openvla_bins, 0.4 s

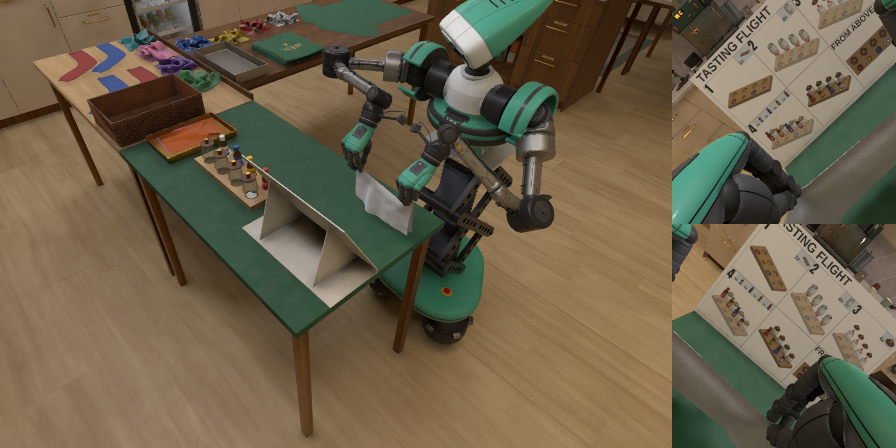R 70 -175 1354, -1 72 69, -65 52 -55, 0, tips 16 32 123, 23 45 124, 6 44 124, -10 43 56, -22 42 51. L 201 -67 1247, -1 73 69, 83 -38 42, 0, tips 16 -43 123, 24 -46 124, 6 -43 124, -10 -43 56, -22 -42 51. Base. Camera 1792, 2 -72 -69

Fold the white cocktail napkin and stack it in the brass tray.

128 128 128 128 128 128 0 128 128 128 128 128 128 128 128 128 128 128 128 128 128 128 128 128 128 128 128 128 0 128 128 128 128 128 128 128 128 128 128 128 128 128 128 128 128 126 128
